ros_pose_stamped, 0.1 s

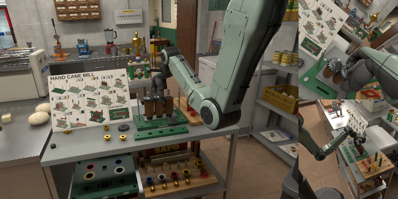R 589 -166 124, 2 2 -100, 89 -46 1, 66, tips 19 13 149, 31 99 150, 8 99 150, -13 49 78. Camera -122 492 515, 71 -59 -39, -66 -75 -5
pose: {position: {x: 0.5887, y: -0.1664, z: 0.1245}, orientation: {x: -0.855, y: -0.519, z: -0.012, w: 0.003}}
gripper: {position: 0.0663}
thumb: {thumb_x: 0.0192, thumb_y: 0.0132, thumb_z: 0.1486}
index: {index_x: 0.0308, index_y: 0.0986, index_z: 0.1501}
middle: {middle_x: 0.0085, middle_y: 0.0986, middle_z: 0.1497}
ring: {ring_x: -0.0133, ring_y: 0.0490, ring_z: 0.0775}

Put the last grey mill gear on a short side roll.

pose: {position: {x: 0.5888, y: -0.1665, z: 0.1364}, orientation: {x: -0.855, y: -0.519, z: -0.012, w: 0.003}}
gripper: {position: 0.0653}
thumb: {thumb_x: 0.0192, thumb_y: 0.0141, thumb_z: 0.1487}
index: {index_x: 0.0309, index_y: 0.0984, index_z: 0.1502}
middle: {middle_x: 0.0085, middle_y: 0.0993, middle_z: 0.1497}
ring: {ring_x: -0.0133, ring_y: 0.0480, ring_z: 0.0795}
